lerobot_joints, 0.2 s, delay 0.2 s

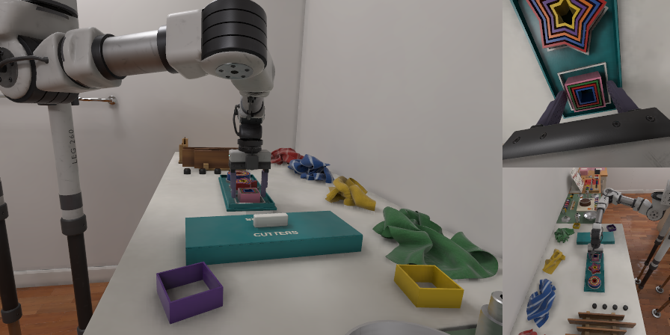R joints 7 99 -105 113 -88 72 -9, 546 334 32, 0 1 -100, 91 41 1, 74. Torso joints 636. Base. Camera 727 -426 272, -22 95 -21, 97 23 4
{"j1.pos": 6.9, "j2.pos": 98.6, "j3.pos": -105.2, "j4.pos": 113.3, "j5.pos": -88.3, "j6.pos": 72.3, "j7.pos": -8.9, "grip.pos": 67, "t1.pos": 636.5, "forward.pos": 0.0, "left.pos": 0.0, "turn_left.pos": 0.0}

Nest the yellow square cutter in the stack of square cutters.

{"j1.pos": 7.4, "j2.pos": 99.8, "j3.pos": -103.6, "j4.pos": 113.7, "j5.pos": -86.7, "j6.pos": 73.3, "j7.pos": -9.1, "grip.pos": 69, "t1.pos": 636.6, "forward.pos": 0.1, "left.pos": 0.3, "turn_left.pos": 0.0}
